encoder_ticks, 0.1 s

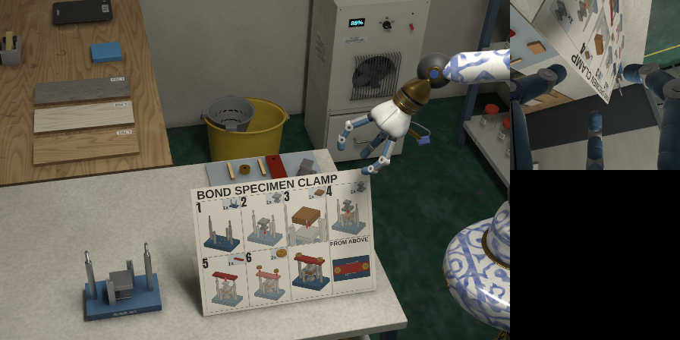R joints 18 -15 2 120 19 45 -75, 460 -52 339, 56 8 -83, 52 74 42, 69, tips 0 -43 146, 37 21 147, -37 21 146. Torso joints 548. Base. Camera 775 1212 1362, -5 -77 -64, -100 5 2
2247,1876,2067,3409,2268,2561,1195,69,0,-43,146,37,21,147,-37,21,146,548,0,0,2048

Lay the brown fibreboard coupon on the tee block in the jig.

2249,1876,2068,3409,2266,2559,1199,70,0,-43,146,37,21,147,-37,22,147,548,0,0,2048
